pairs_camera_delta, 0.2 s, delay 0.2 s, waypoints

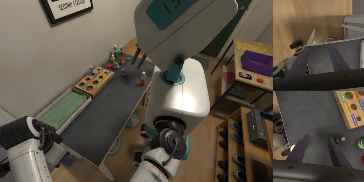R -7 -190 910, -44 78 44, -62 -62 48, 55. L -282 265 480, -5 65 76, -89 -37 26, 52. Base. Camera 728, 5 -66 -75

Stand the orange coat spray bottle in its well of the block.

R: position x=+50 y=+5 z=-1 rotation rx=+2.9 ry=-7.9 rz=-12.5 | L: position x=+0 y=+0 z=+0 | base forward=+0 left=+0 turn_left=+0.0
